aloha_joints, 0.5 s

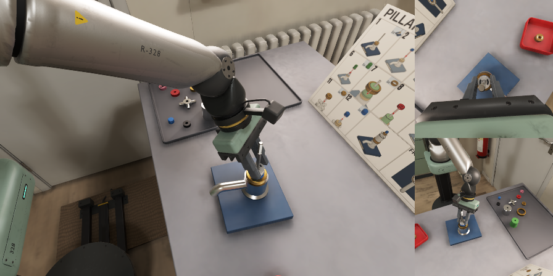R joints 18 44 29 90 -58 48 -89, 675 -58 113, 28 -34 -90, -76 -65 0, 28. Torso joints 482. Base. Camera 527 -292 530, 13 63 -76, 95 -31 -9
[0.311, 0.760, 0.502, 1.576, -1.019, 0.840, -1.553, 0.26, 0.482, 0.000, 0.000, 0.000]

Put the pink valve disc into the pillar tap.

[0.317, 0.760, 0.505, 1.580, -1.015, 0.833, -1.556, 0.41, 0.482, 0.000, 0.000, 0.000]
